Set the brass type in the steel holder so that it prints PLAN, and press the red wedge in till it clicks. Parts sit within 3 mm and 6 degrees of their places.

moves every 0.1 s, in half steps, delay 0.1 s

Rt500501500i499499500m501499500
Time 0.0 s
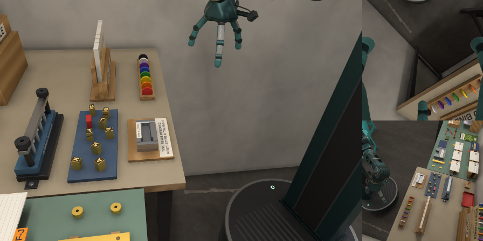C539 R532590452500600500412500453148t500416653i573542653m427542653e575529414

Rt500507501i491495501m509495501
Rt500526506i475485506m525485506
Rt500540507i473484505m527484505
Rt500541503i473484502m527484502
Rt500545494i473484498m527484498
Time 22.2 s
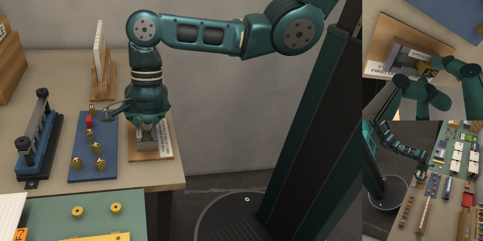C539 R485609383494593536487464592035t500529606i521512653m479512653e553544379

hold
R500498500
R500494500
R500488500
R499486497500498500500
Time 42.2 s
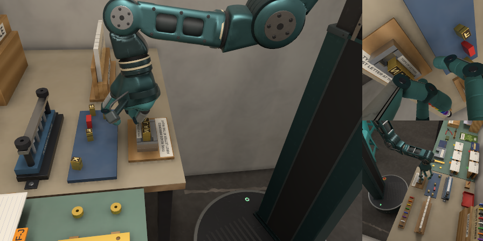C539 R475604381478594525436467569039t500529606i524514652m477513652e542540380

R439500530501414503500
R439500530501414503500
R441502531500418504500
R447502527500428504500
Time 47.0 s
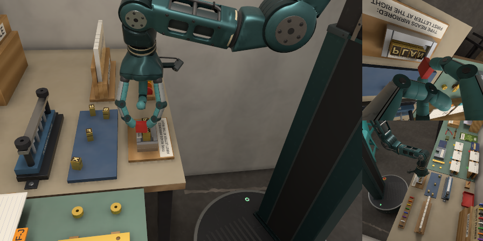C539 R485601378503593464509464407032t500529606i519511654m481511654e551544380

hold
hold
hold
R500508500499502502500
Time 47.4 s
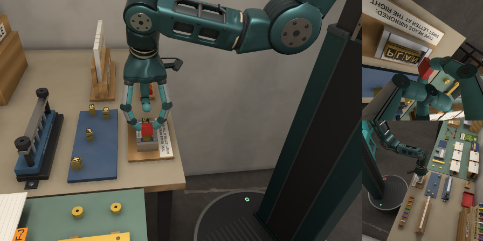C539 R486602377505593464514464408032t500529606i519511654m481511654e552544380

R500516500499502504500
R500520500499502504500
R499518502
R500516500
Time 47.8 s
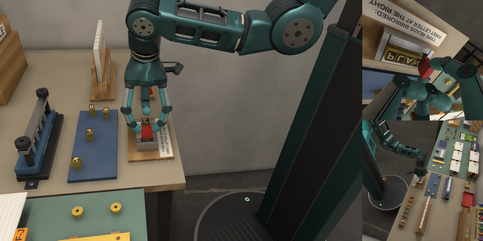C539 R486604377503593463514463408032t500529606i519511654m481511654e553544380

R500514500
R500512500
R500510500
R498512499
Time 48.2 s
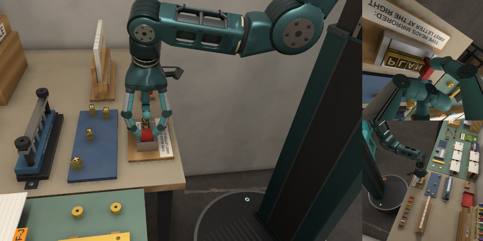C539 R486607377503593463514463408032t500529606i519511654m481511654e553544380

R498508499
R500504500
hold
R500500500
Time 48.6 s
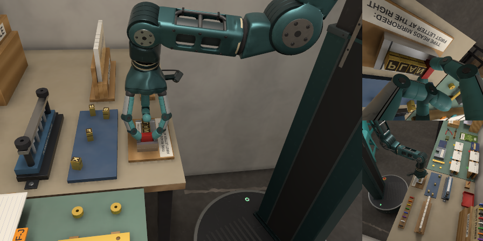C539 R486609377503593463513463408032t500529606i519511654m481511654e553544380

hold
Ri502501500m498501500
Ri504502500m496502500
Ri505503500m495503500
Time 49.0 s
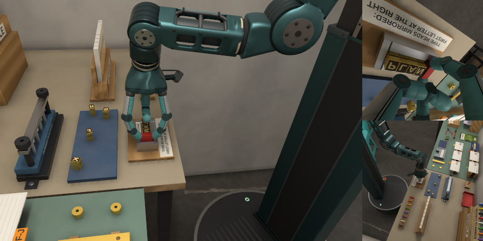C539 R486609377503593463513463408032t500529606i519511654m481511654e553544380

hold
Ri501500500m500500499
Ri499499499
hold
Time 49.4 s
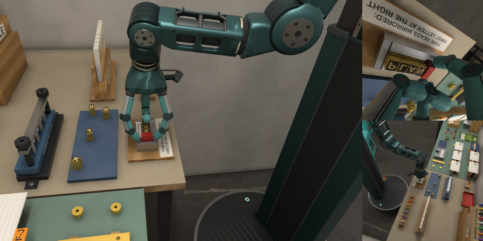C539 R486609377502593463513463408039t500529606i524514654m477513654e553544380

Rm501500499
hold
hold
R500492500
R500484500
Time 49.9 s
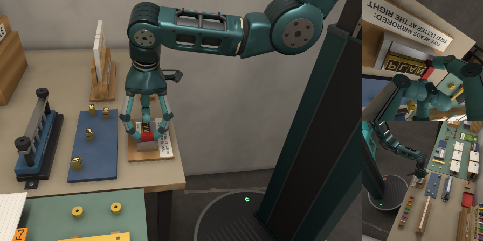C539 R486609377503593463513463408037t500529606i522513653m478513653e553544380

R502480494
R504482491
R505488493
hold
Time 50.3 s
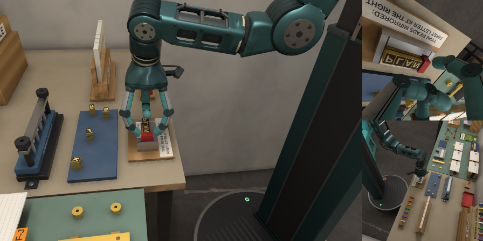C539 R486605376502593463513463408036t500529606i522513653m478513653e553544380

hold
hold
Ri494496501m506496501
hold
Ri494496501m506496501
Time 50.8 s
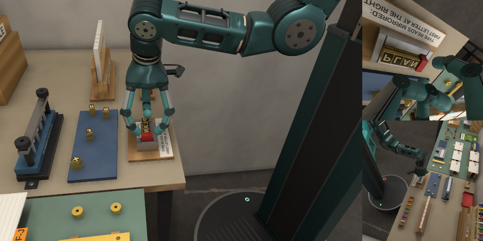C539 R487605376503593463513463408035t500529606i521512653m479512653e554544380

Ri492495499m508495499
Ri492495498m508496498
hold
Ri497498499m503498499
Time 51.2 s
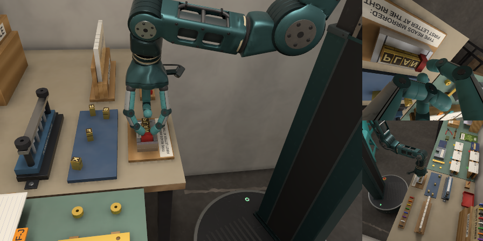C539 R487605376503593463513463408020t500529606i511506653m489506653e554544380

hold
hold
Rt500500498
Rt500500497
hold
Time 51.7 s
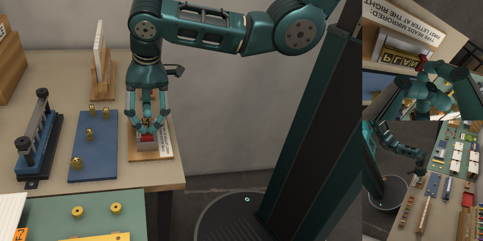C539 R487605376502593463513463408017t500529606i509505652m491505652e554544380

Rt500500499
R498504499
R498510499t500500501
R500512500t500500502
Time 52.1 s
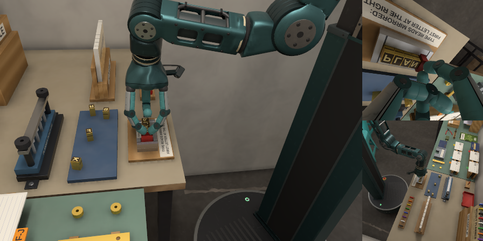C539 R487605376503593463513463408017t500529603i509505652m491505652e554544380

R500514500t500500502
R500518500i499500501m500500501
R500520500t500500498
R501524498t500499497m500500502
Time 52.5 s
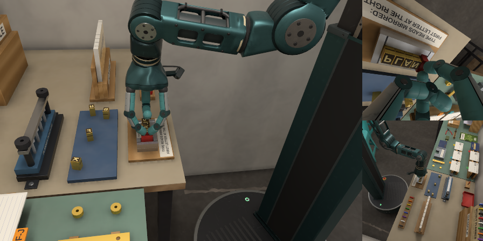C539 R486606376502593463514463408017t500529606i509505652m491505652e553544380

R501526498
hold
hold
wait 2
R500508500t500471543i504502500m495503500
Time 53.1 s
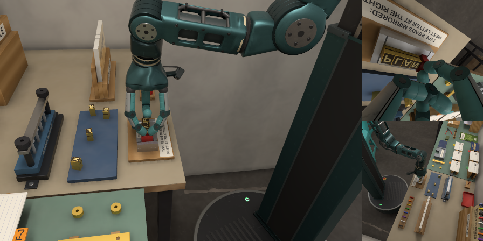C539 R486606376502593463514463408016t500528603i509505652m492505653e553544380

R502492501t500457547i510506500m489507499
R501476498t500454538i517510500m482510499
R501462498t500465513i517510500m483510499
R503452499t500474504i515509500m484509500
